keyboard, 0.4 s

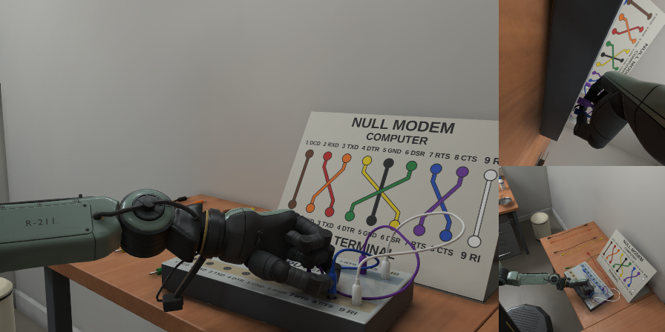R 117 257 613, 84 28 -47, 50 -4 86, 0, tips 22 44 129, 25 67 132, 8 54 77, -13 52 68. Base. Camera 326, 0 17 99, 100 0 0

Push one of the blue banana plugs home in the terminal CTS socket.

> r2 z6 thumb -3 -19 7 index -4 22 7 middle -1 0 13 ring 0 -2 10
